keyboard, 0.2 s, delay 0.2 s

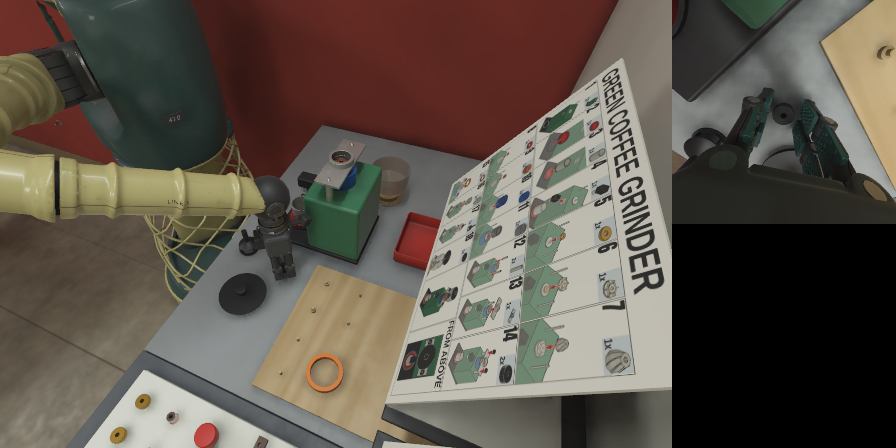R -144 711 499, 0 100 0, 24 0 -97, 37. Camera 1491, -1 75 66, 100 2 0

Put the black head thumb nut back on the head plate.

> x24
